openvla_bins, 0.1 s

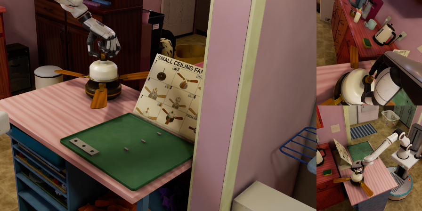R -252 -218 1803, -6 91 41, 100 5 4, 17, tips 24 40 155, 24 93 157, 9 62 104, -14 58 91, -31 57 81. Base. Camera 765, 6 -90 -42

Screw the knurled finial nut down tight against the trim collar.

128 127 128 131 102 117 31 128 128 128 128 128 128 128 128 128 128 127 129 128 128 128 128 128 128
